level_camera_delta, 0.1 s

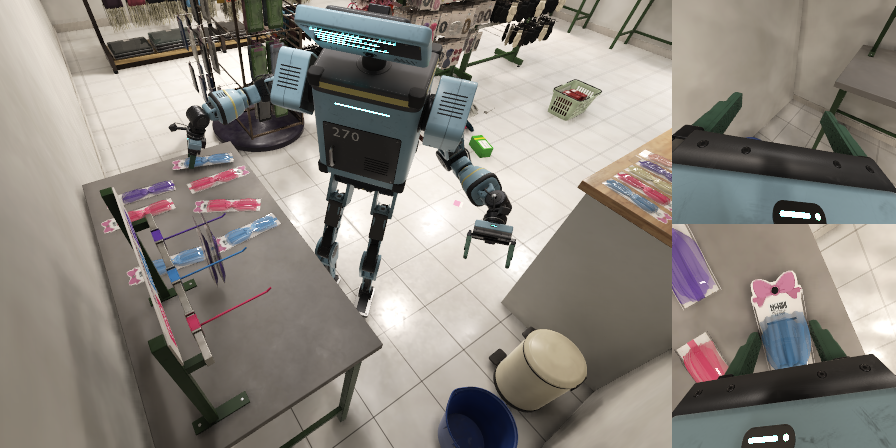R -567 969 1218, -33 94 -10, -30 -1 95, 68. L 507 854 653, -35 28 -89, -89 19 41, 110. Base. Camera 996, 4 74 67, 100 -5 0

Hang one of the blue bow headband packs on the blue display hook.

R512475475498500505498 L500500500
